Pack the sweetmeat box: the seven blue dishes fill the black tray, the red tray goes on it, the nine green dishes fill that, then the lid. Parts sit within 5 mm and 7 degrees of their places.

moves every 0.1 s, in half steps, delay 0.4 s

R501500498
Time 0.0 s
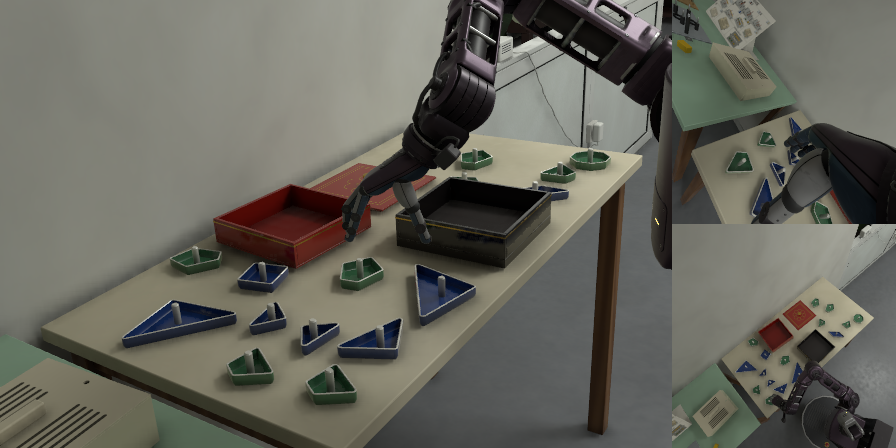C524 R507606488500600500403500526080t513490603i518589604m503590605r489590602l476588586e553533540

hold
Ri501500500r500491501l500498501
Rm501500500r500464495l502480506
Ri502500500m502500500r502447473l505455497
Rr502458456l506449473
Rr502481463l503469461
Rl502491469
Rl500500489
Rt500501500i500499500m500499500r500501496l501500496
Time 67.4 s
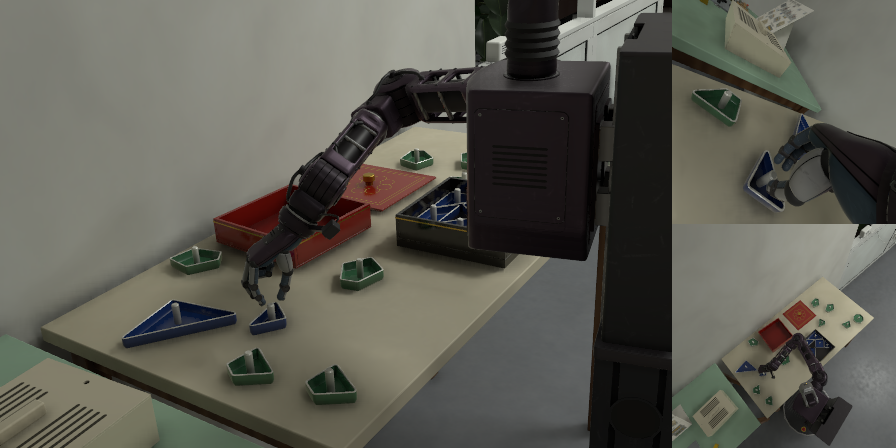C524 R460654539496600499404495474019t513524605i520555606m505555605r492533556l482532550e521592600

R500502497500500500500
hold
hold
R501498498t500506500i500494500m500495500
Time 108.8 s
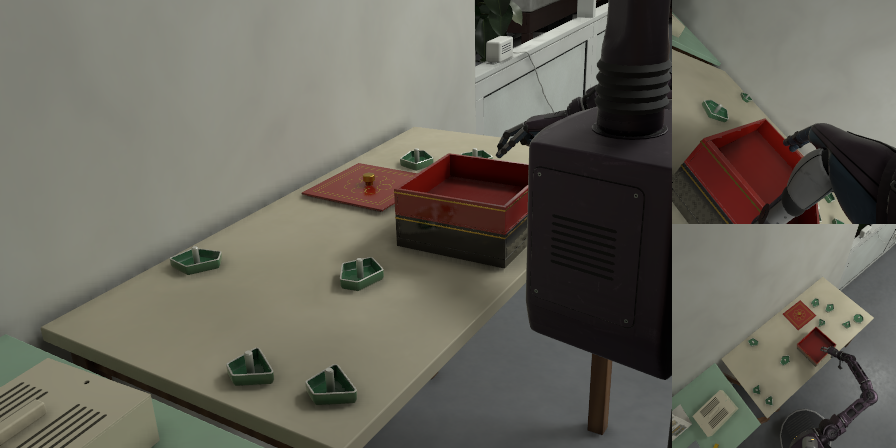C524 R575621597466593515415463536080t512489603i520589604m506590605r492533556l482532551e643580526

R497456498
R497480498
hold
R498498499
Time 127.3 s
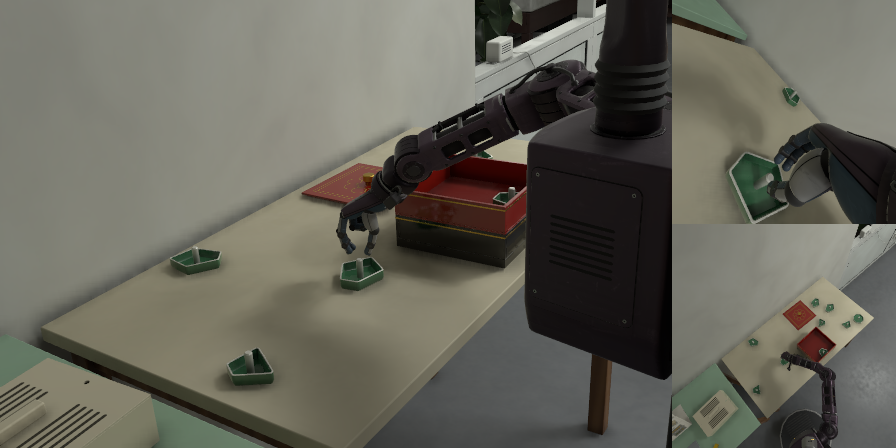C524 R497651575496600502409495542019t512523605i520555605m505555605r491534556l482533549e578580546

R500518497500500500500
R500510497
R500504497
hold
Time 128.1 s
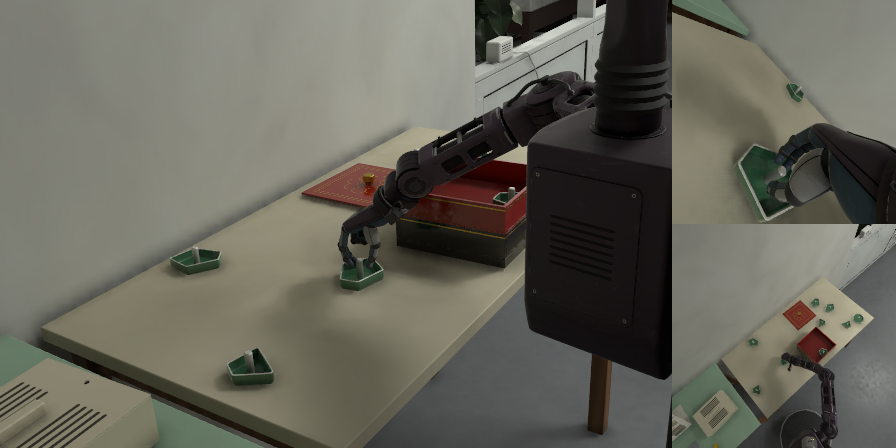C524 R497657575495600502409494542019t512523605i520555605m505555605r491534556l482533549e577584546

Rt500506500i500494500m500495500
Rt500506500i500494500m500495500
Rt500506500i499494500m500495500
Rt500502499i499498499m500499499
Rt501507497i499497498m500498498r500500499l500500499
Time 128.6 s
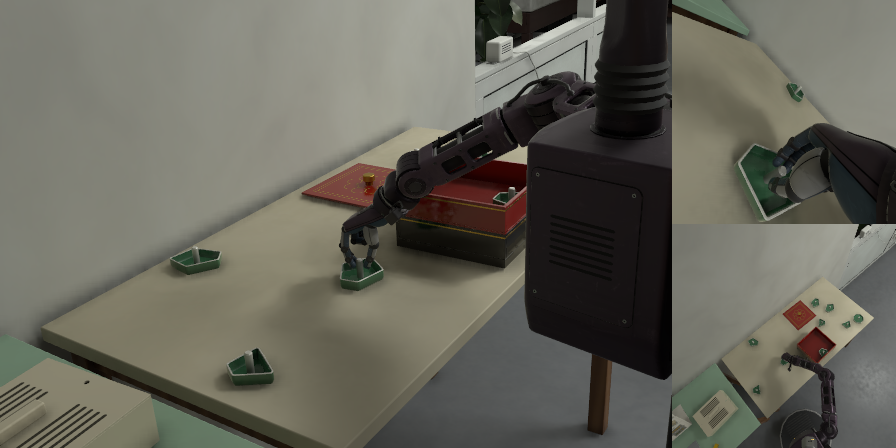C524 R497657575495600502409494542009t512529605i520550606m505551605r491534556l482533550e577584546

Rr500500497l500500498
R500492497
R500482497t501505498m500497499l501500498
R503466500i499496499r500500498l501500498
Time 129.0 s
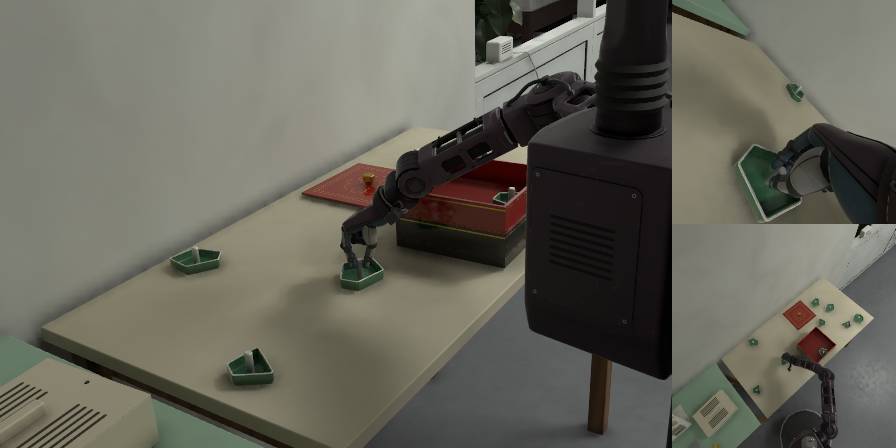C524 R497657575495600502409495542006t512530605i520548606m505549605r492534556l482533550e577584546

R509446501500502500500
R521428508500506500500
R536416516500512500500e544452504
R553412526500518500500i499497499m500498499r500501499l500501499e558448502
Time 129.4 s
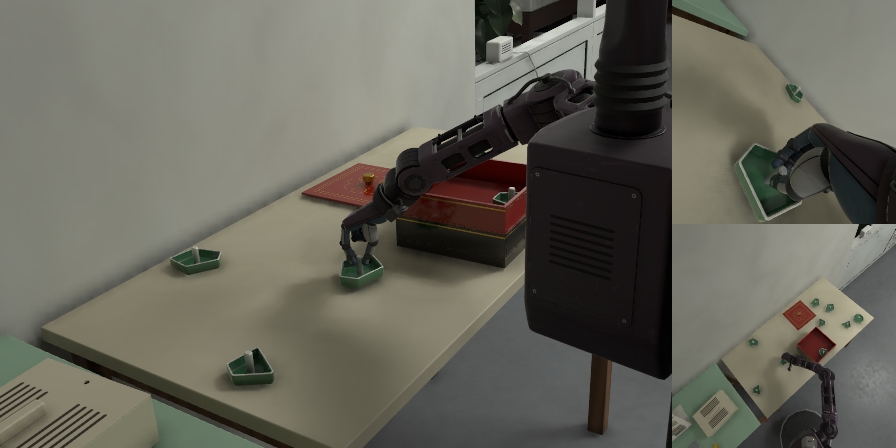C524 R497654575495600502409495542005t512530604i521548606m505549605r492534553l483533547e578582546

R566412532500522500500
R578422539500526500500
R587438543501530498500
R596454549501532498500
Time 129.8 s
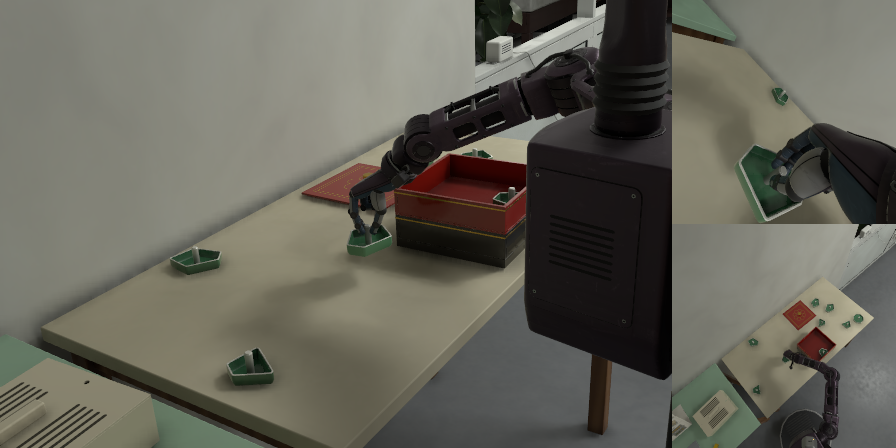C524 R505638579495600502413494550005t512530604i520547606m505549605r492534551l483533546e587573547

R600472552498534499500e563492488
R608484555498536499500e562496485
R610490556500536500500
R610490556501536498500
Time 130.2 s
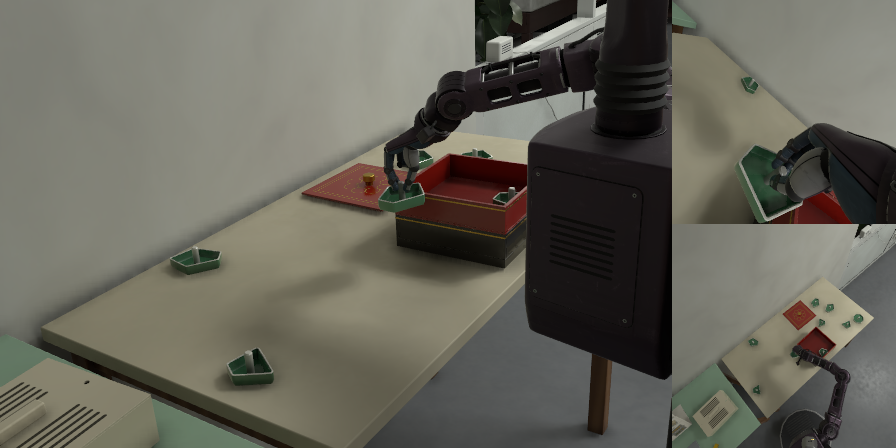C524 R523624589496600504426494567005t512530604i520548606m505549605r492535551l482534546e603568545

R610490556501536498500
R607492557501536498500
R605494555501536498500
R596498549500534500500
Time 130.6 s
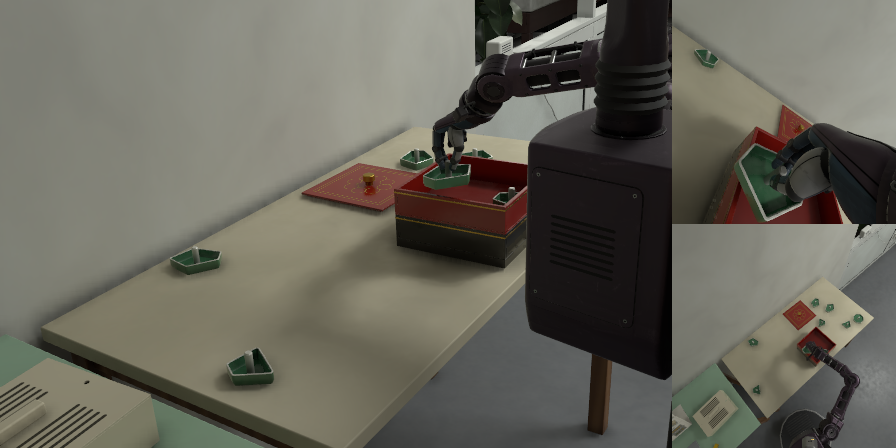C524 R547622602497600504446495584005t512530604i520548606m505549605r492535551l482534546e616569542

R577504537500530500500e511502495
R552510527501520498500e501496498
R528510515501510498500e500502500
R514508505e499502502
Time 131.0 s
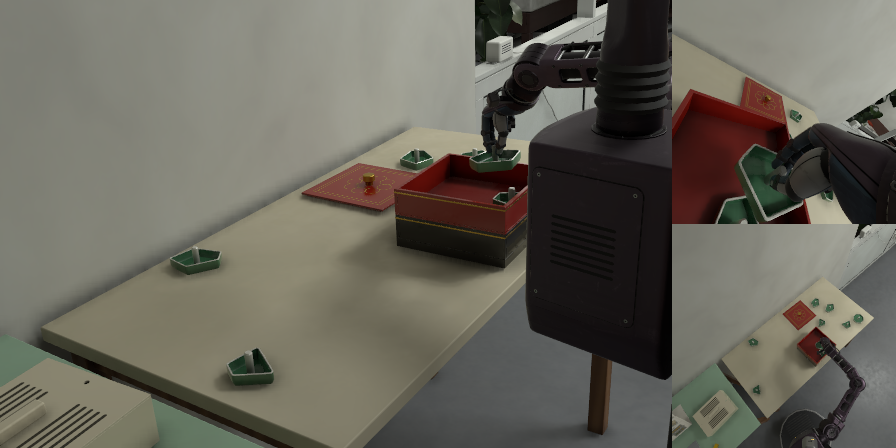C524 R569621614498600505470495595005t512530604i520548606m505549605r492535551l482534546e622571540

R506504499e499500502
Re500502500
hold
hold
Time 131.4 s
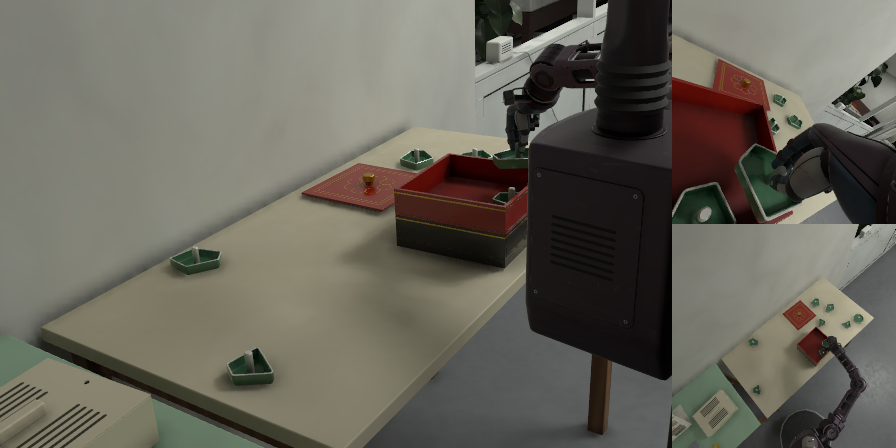C524 R577623618499600505479495598005t512530604i520548606m505549605r492535551l482534546e623571539

hold
hold
R497498498
hold
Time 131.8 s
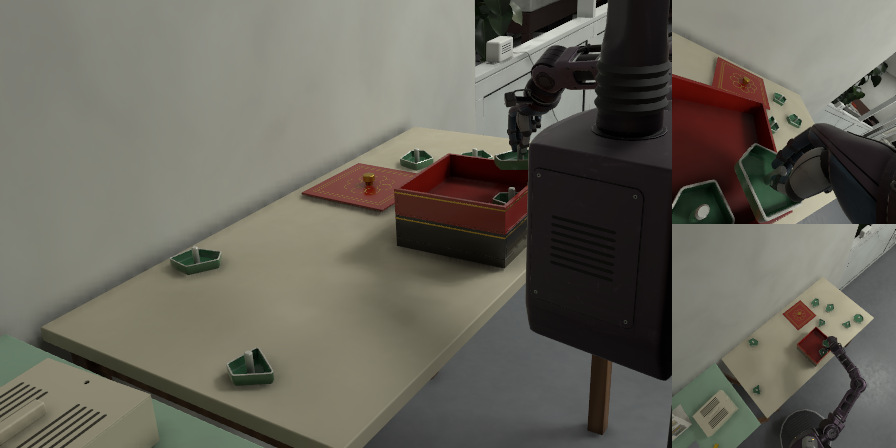C524 R577624618499600505479495598005t512530604i520548606m505549605r492535551l482534546e623571539

hold
hold
R500500497503494502500
R501504496508490503500
R501516496t500505499r500500499
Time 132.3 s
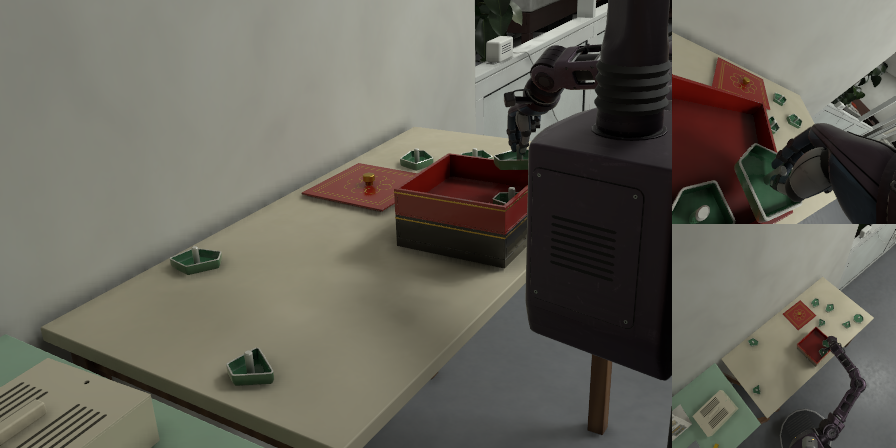C524 R577624618499600505479495598005t512530604i520548606m505549605r492535551l482534546e623571540

R500528497502498501500
R498534499
R500536497
R500532497
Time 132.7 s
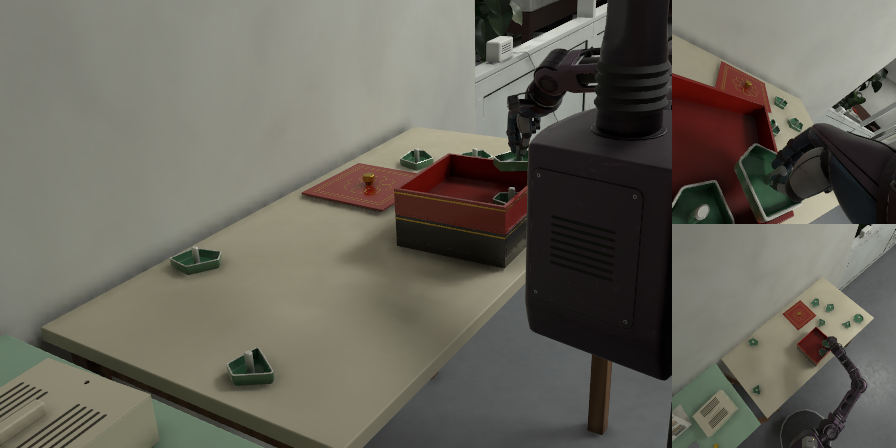C524 R577625618497600508475491596005t512530604i520548606m505549605r492535551l482534546e624572539

R500528497
R500524497
R500522497
R500516497
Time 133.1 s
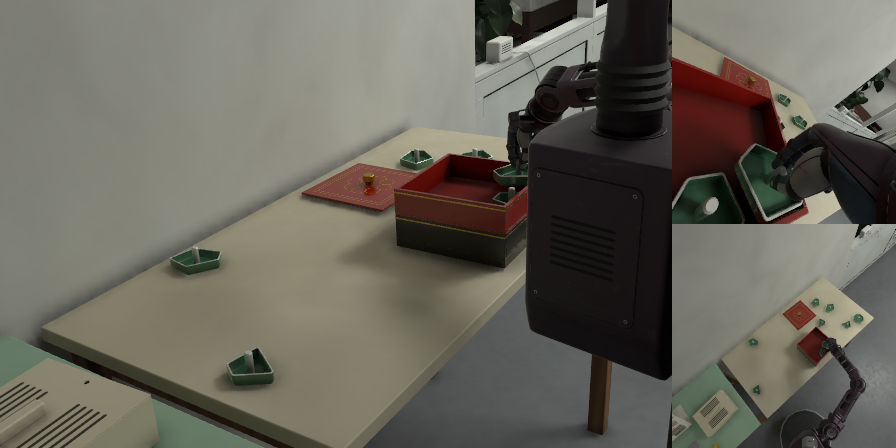C524 R577633618497600508475492596006t512530605i520548606m505549605r492534550l482534546e623574540

R498512496
R498506496
R500502497
R500500497
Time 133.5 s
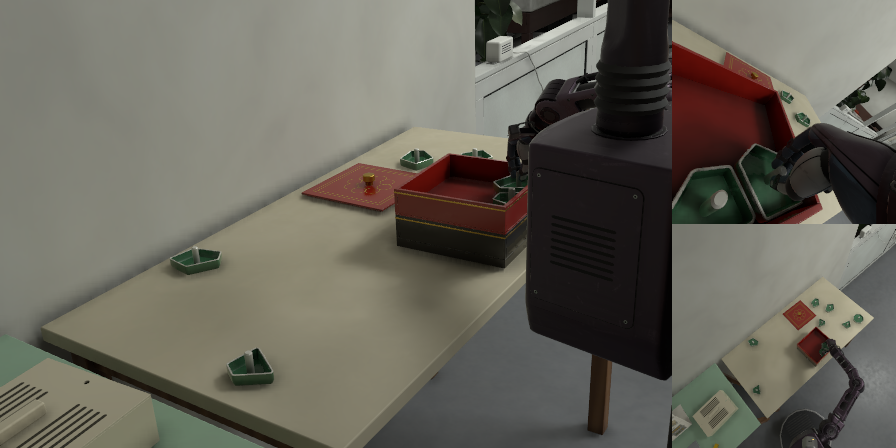C524 R577638619497600508475492596006t512530605i520548606m505549605r492534550l482534546e622576540

hold
hold
Rt500503499i500498499m500499499
Rt500499500i500499500m500499500
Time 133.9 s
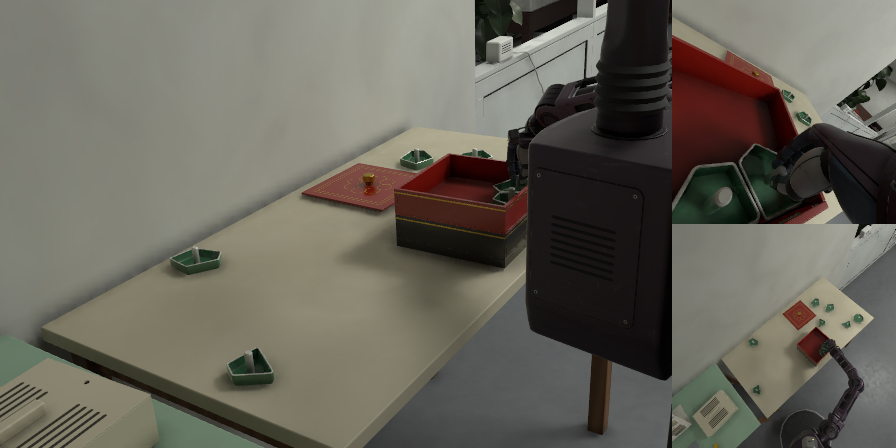C524 R577639618497600508475492596005t512530604i520548606m505549605r492534550l482534546e622576540

Rt500498500i500502500m500502500
Rt500496500i500504500m500504500
Rt500494500i500508500m500507500r500500501l500500501
Rt500496500m500505500r500500502l500499502
Ri499504500m500502500
Ri499501500r500500502l500499502
R500494497t501500500
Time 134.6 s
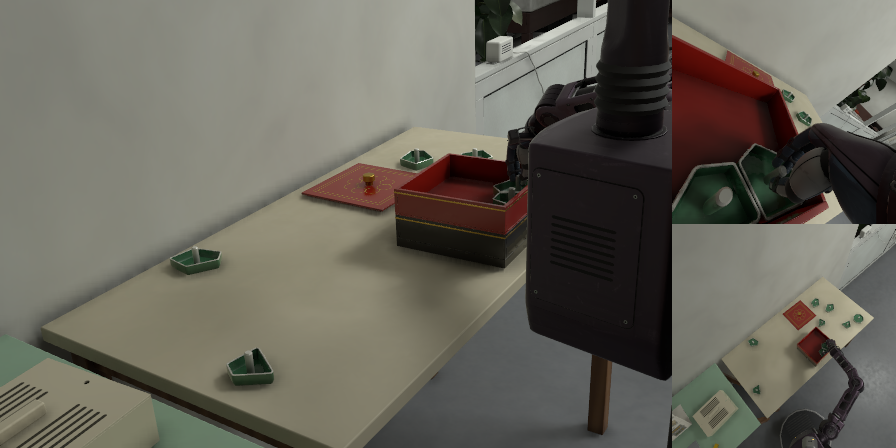C524 R577639618497600508475492596014t512526605i521552606m505553605r492534550l482534546e622576540

R500484497i500499500r500500502l500500502
R496468495
R493454490r500500502
R481450479500498500500
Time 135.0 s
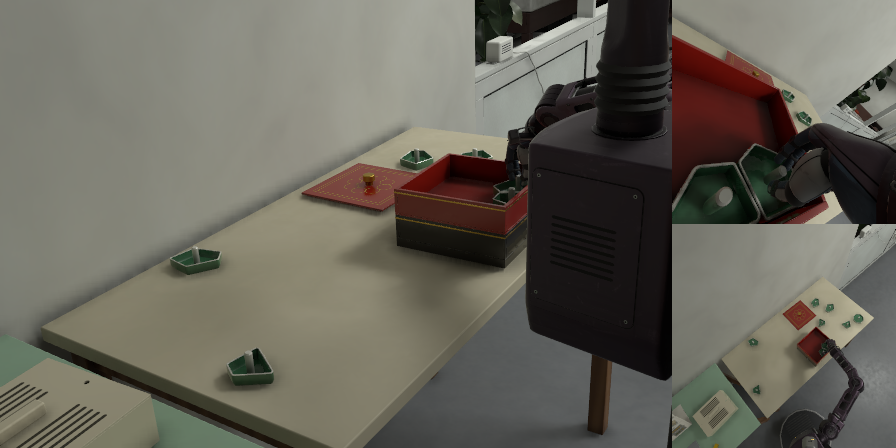C524 R577639618497600508475492596019t512524605i520556606m505555605r492534553l482532548e622576540

R464458464500492500500
R441474445498488499500
R422492427498486499500
R413504416500486500500
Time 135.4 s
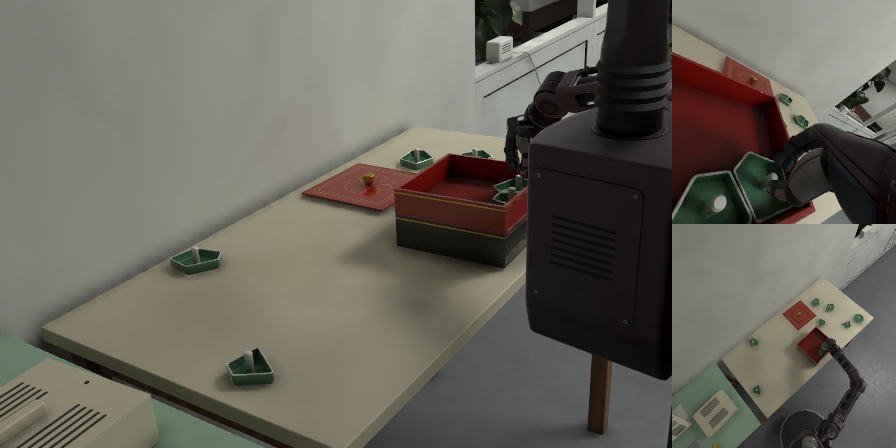C524 R575631616497600508474491596018t513524605i520555606m505555605r492534555l482533550e624574539

R406508411500486500500
R405510410498484499500
R403510409498484499500
R403512409498484499500e449492520
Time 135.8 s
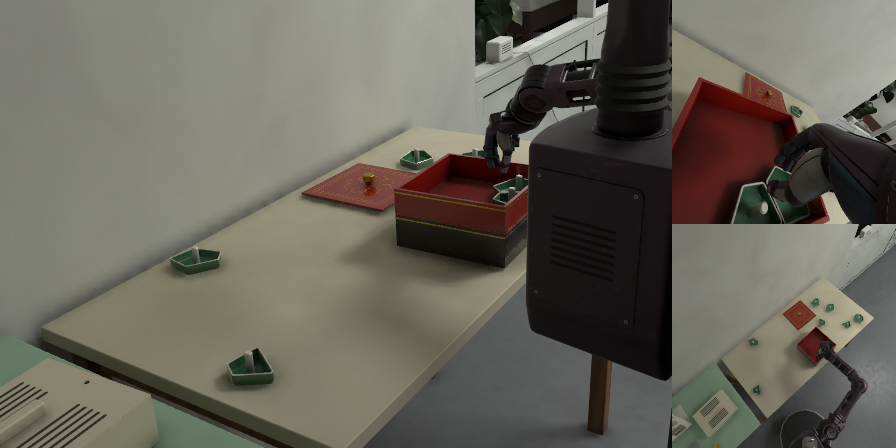C524 R560628602496600508465492593018t513524605i520555606m505555605r492534555l482533550e624573539

R405514410499484502500e442488520
R406516411499484502500
R406516411498484499500
R405514410498484499500
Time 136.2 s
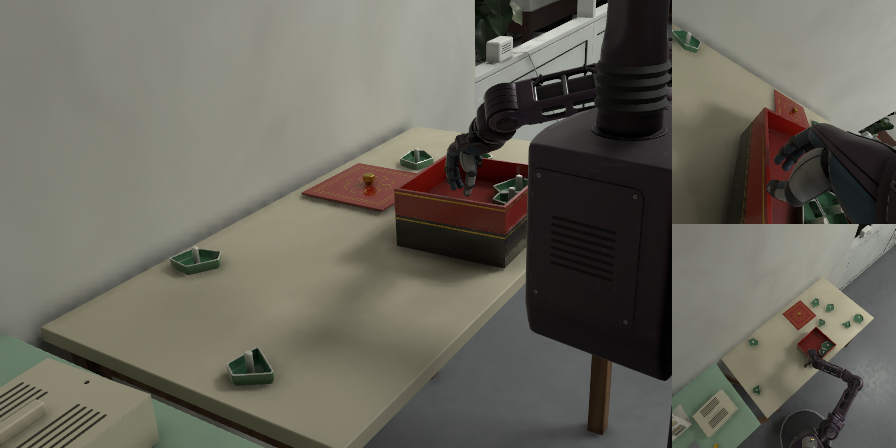C524 R540631583497600507455492589018t513524605i520555606m505555605r492534555l482533550e616573543

R406516411500484500500e411500511
R406516411500484500500e403498505
R406516411500484500500
R405516410498484499500
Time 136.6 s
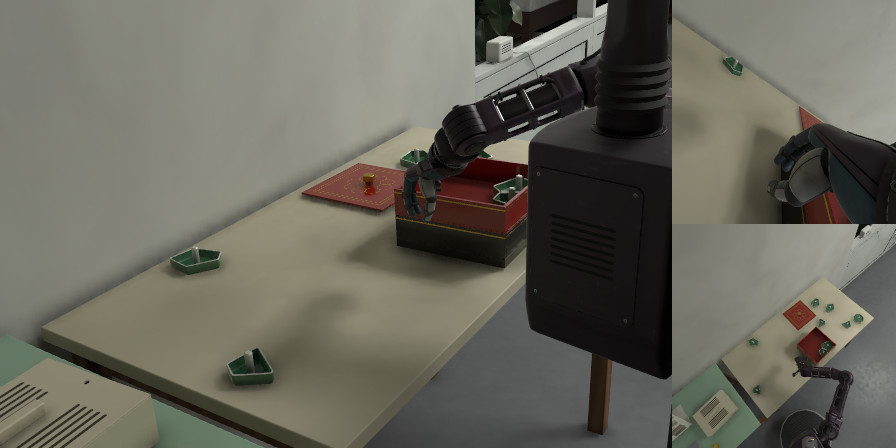C524 R520634565496600506445493583018t513524605i520555606m505555605r492534555l482533550e600572546

R408516412498484499500e398512484
R409516411499484502500e397512476
R407516409499484502500e400512468
R407516409500484500500
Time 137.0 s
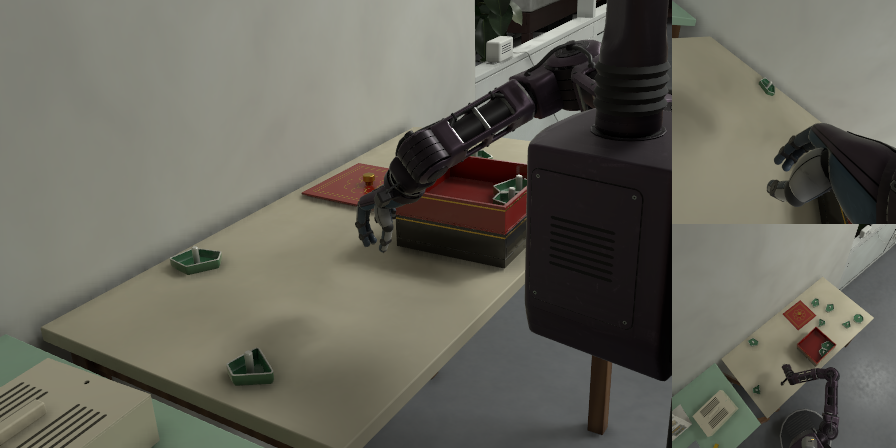C524 R500638546496600505436494576018t513524605i520555606m505555605r492534555l482533550e578573546

R407516409500484500500
R410514413500484500500e412518447
R411518414500484500500e414518438
R420520423502486501500e425522439
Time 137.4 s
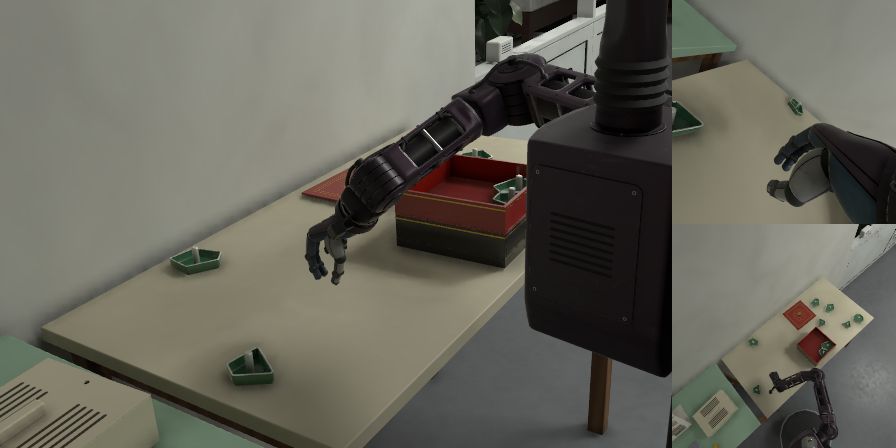C524 R480642527496600504427495568018t513524605i520555606m505555605r492534555l482533550e556576539

R436526437500488500500e441528445
R459526458499492502500e463524462
R477520477
R493516490
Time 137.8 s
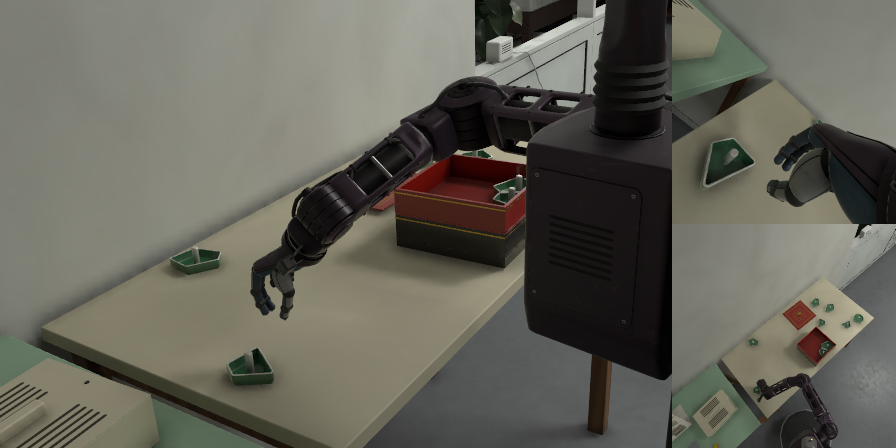C524 R461646509496600503420495560018t513524605i520555606m505555605r492534555l482533550e537581526

hold
R500500500
hold
hold
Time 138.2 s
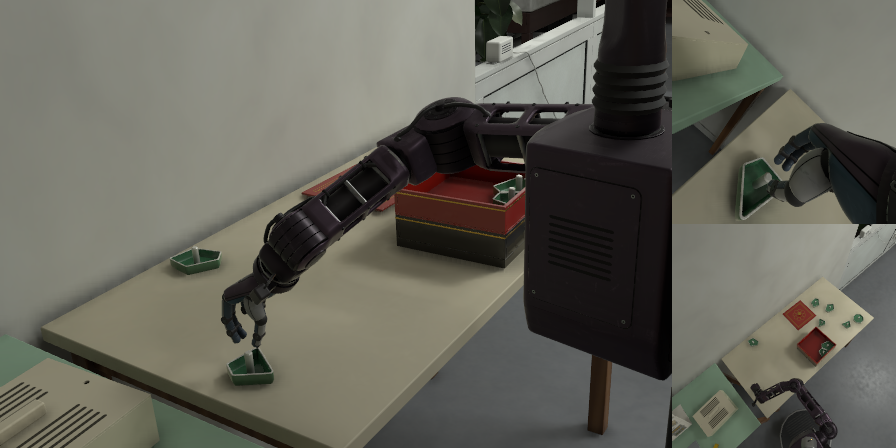C524 R455650503496600503418495557018t513524605i520555606m505555605r492534555l482533550e532585520

hold
hold
R503500500
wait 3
R501510498
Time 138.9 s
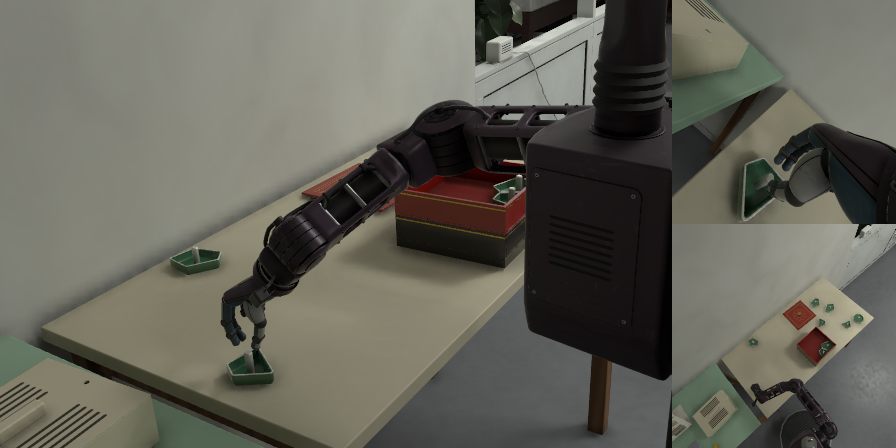C524 R455651503495600503418495557018t513524605i520555606m505555605r492534555l482533550e532585521

R501522498
R500526497
R500524497
R501518498
R501512498
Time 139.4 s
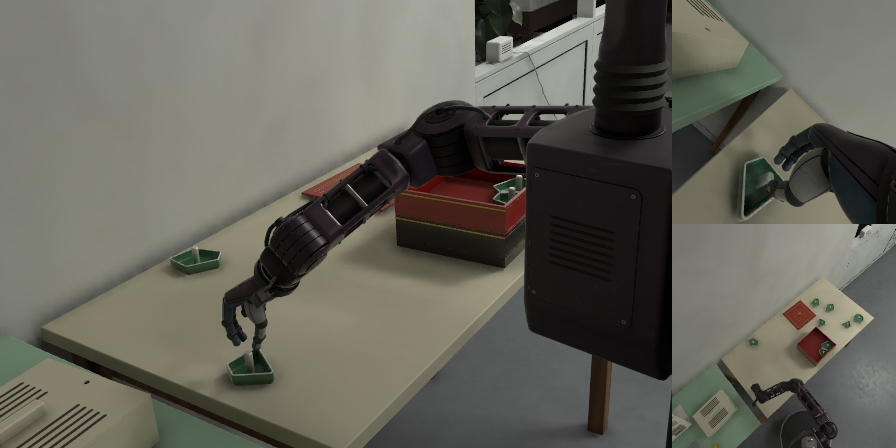C524 R455652503496600503418495557018t513524605i520555606m505555605r492534555l482533550e532587520

hold
hold
hold
Rt500505500i500494500m500495500
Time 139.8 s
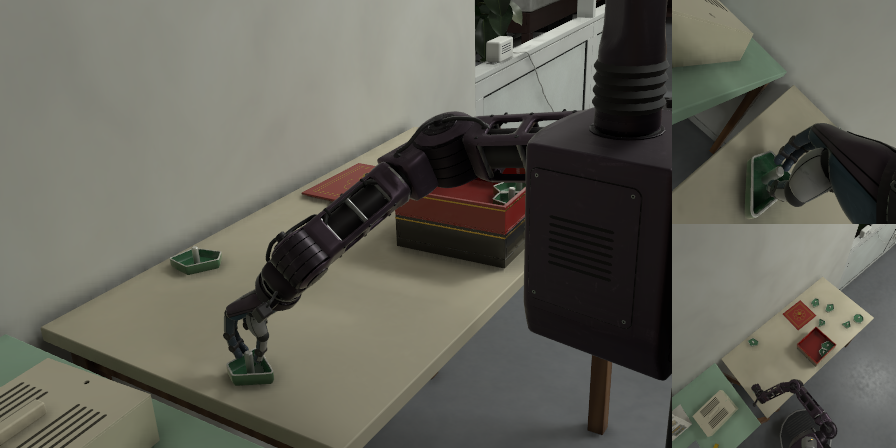C524 R455657503496600503418495557018t513524605i520555606m505555605r492534555l482533550e532590520

hold
Rt500505500i500493499m500495500
Rt500505500i500493499m500495500
Rt500505500i500496500m500495500
Rt500499500i500499500m500495500
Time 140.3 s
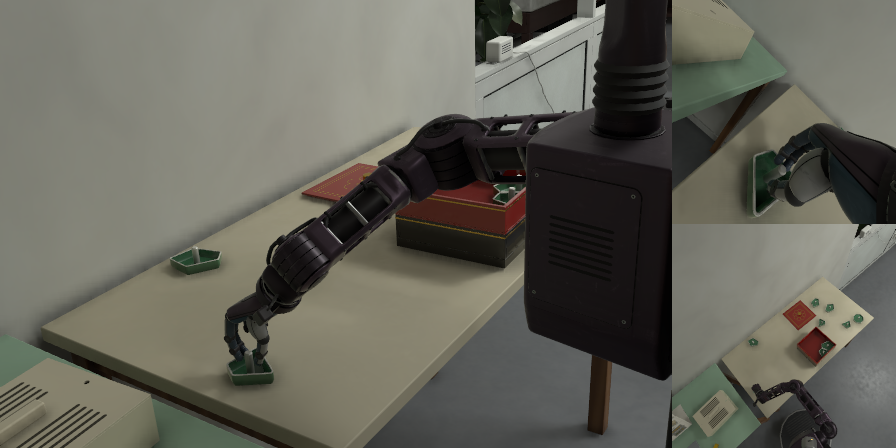C524 R455657503496600503418495557013t513526605i520552606m505553605r492534555l482533550e532590520

Rt500505498i499497499m500499499
R501500498501500498500t500508497i499496498m500499498r500500498l500501499
R501494498t500507498m500500499l501500498
R501484498m500498499r500500498l501500498
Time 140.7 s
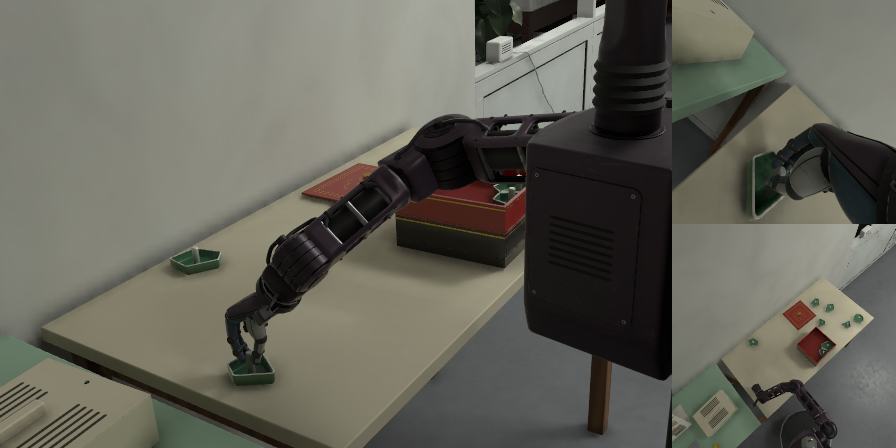C524 R455657503495600503418495557006t513529605i521548606m505548606r492534555l482533550e532590520

R504468498t501505499r500500498l500500498
R512452497500498500500r500500498
R529440494502490501500e521450530
R551434490500480500500
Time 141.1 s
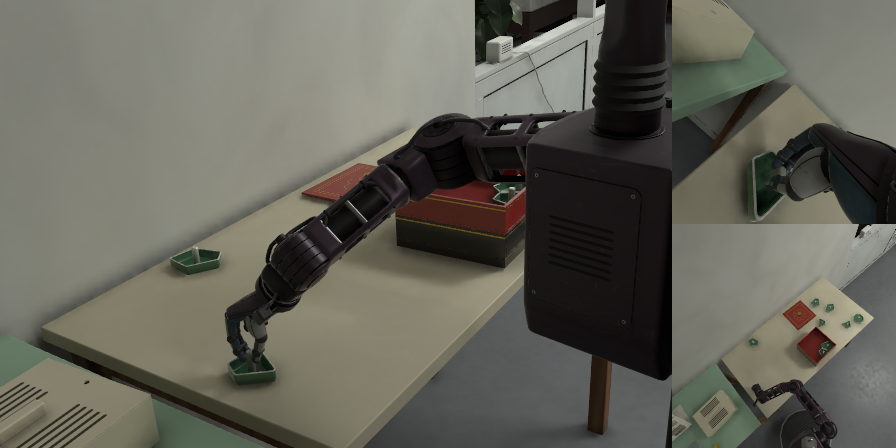C524 R455656504496600503418495557005t512530604i520547605m505549605r492534553l482533548e532589520

R574434486498470499500t502507498r500501499l500501499
R595436484500464500500
R606440482500460500500
R609440482500458497500t501506498e591444548
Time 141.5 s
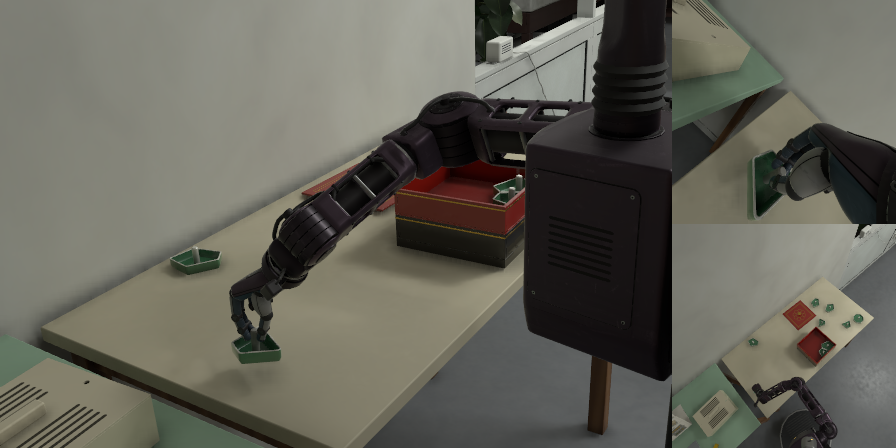C524 R461644503495600503414494551006t512529605i520547605m505548605r492534552l482533547e537580526

R602444482500460497500e591446541
R593450483500462497500e588456531
R574460486500470497500e572464519
R551474487498480499500e550472509
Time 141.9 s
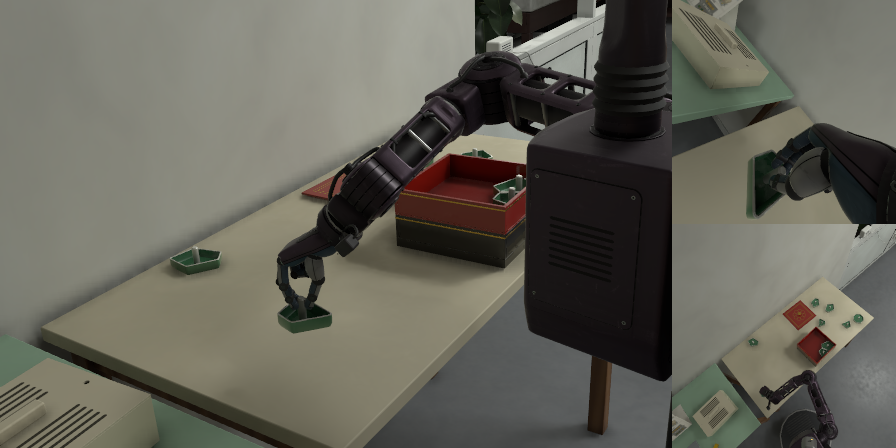C524 R482631500494600502403494525005t513530605i520547605m505548605r492535551l482534546e555569538

R529486491498488499500e529486504
R511494495
hold
hold
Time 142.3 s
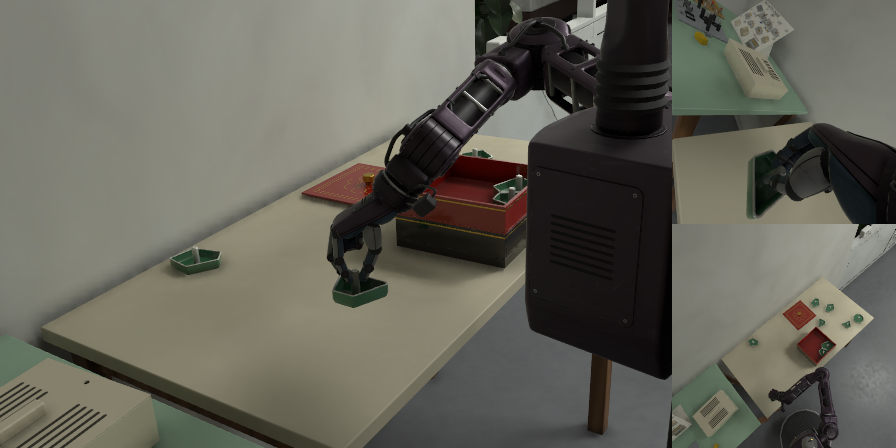C524 R498623497494600501400494503005t513530604i520547605m505548605r492535551l482534546e570561543

hold
hold
hold
R500500497
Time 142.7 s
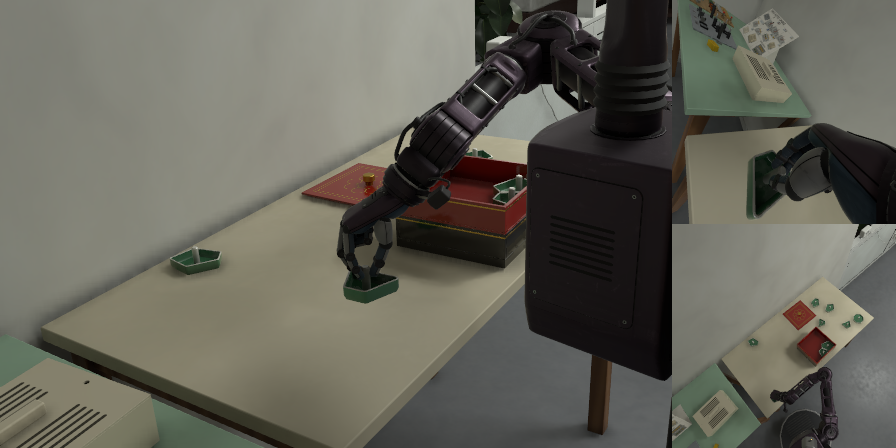C524 R500622497495600500400495501005t513530604i520547605m505548605r492535551l482534546e571561543

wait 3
B501497500
B503491500
B506484500
B508478500
B510472500
B512466500
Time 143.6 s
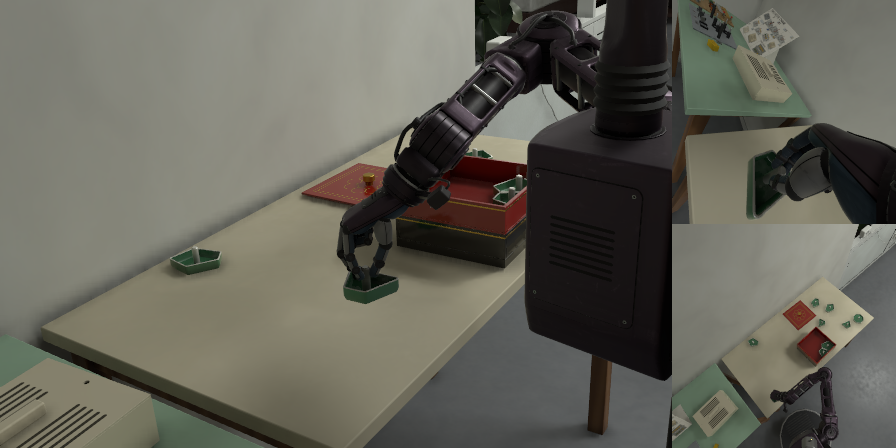C524 R500622497495600500400495501005t513530604i520547605m505548605r492535551l482534546e572561545

B514460500
B515456500
B517451500
B519447499
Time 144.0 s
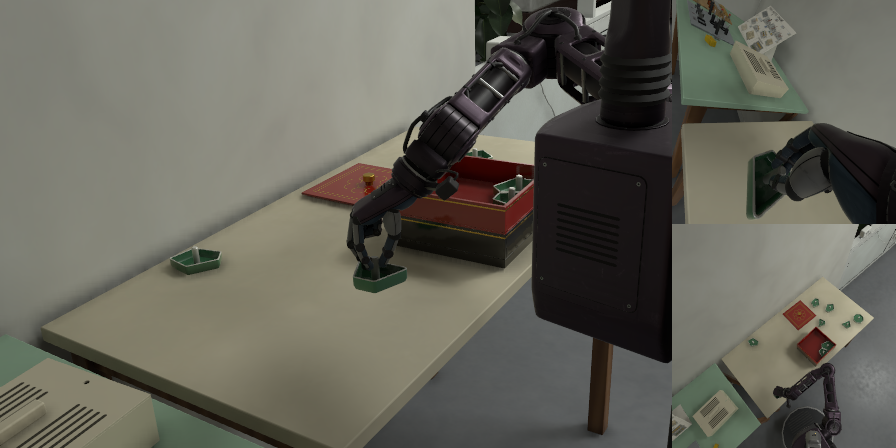C524 R505622507495600500400495501005t513530604i520547605m505548605r492535551l482534546e578561556

B520443499
B521440500
B522437500
B522436500
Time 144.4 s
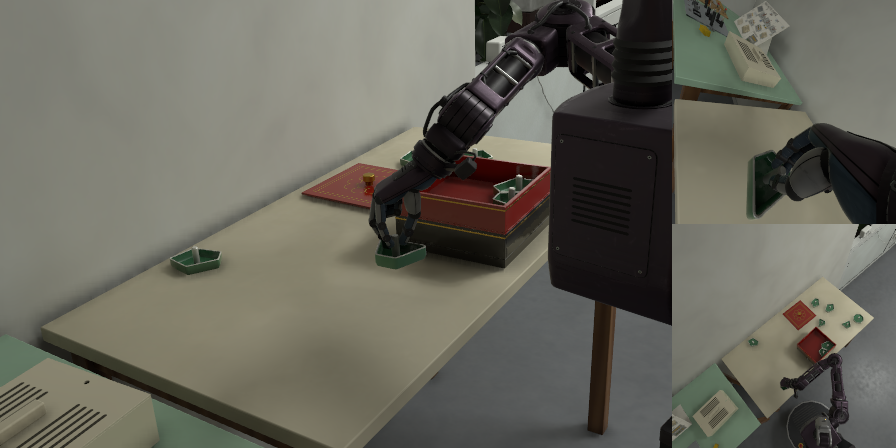C524 R514622526495600500400495501005t513530604i520547605m505548605r492535551l482534546e587561576

B523434500
B523436500
B523436500
B522436500
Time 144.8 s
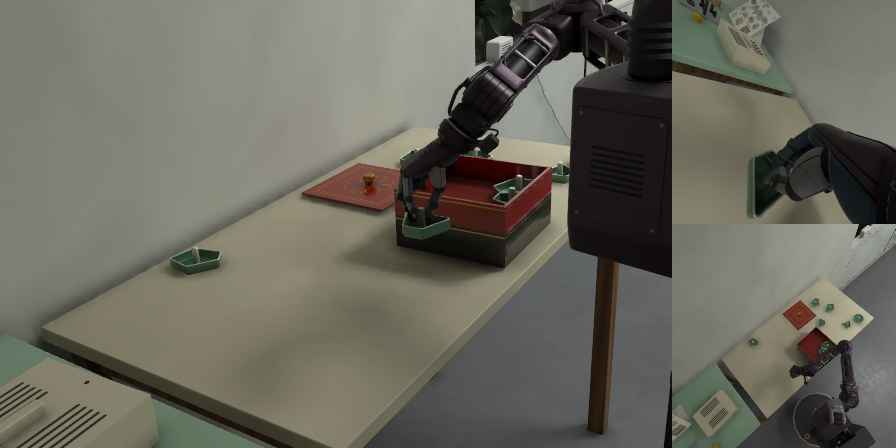C524 R527622552495600500400495501005t513530604i520547605m505548605r492535551l482534546e600561602

B522437499
B521438499
B520443500
B519446500
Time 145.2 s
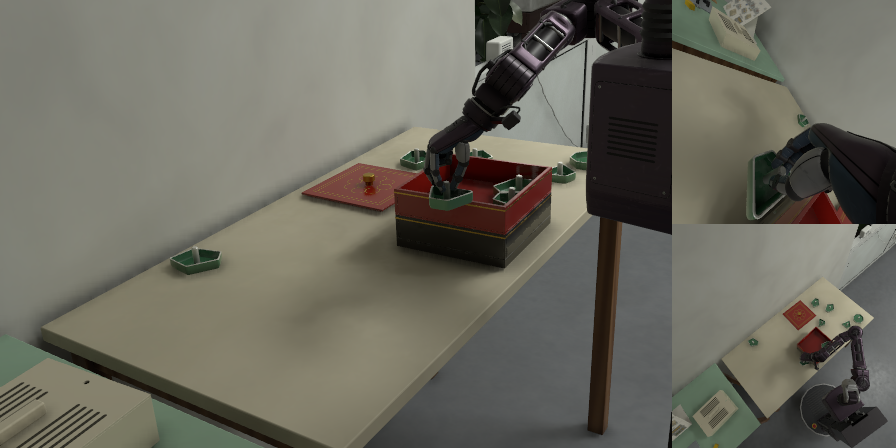C524 R539622579495600500400495501005t513530604i520547605m505548605r492535551l482534546e613561628

B518450500
B516454500
B514460500
B512464500
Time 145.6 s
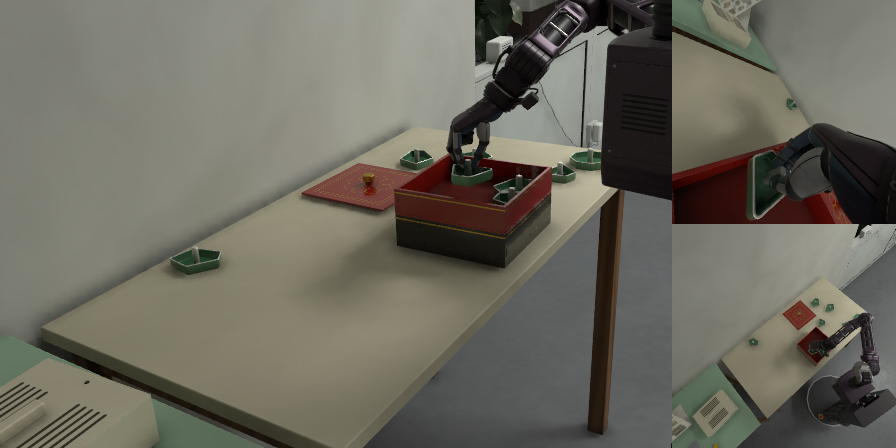C524 R552622604495600500400495501005t513530604i520547605m505548605r492535551l482534546e625561653

B511470500
B509476500
B506482500
B503489500
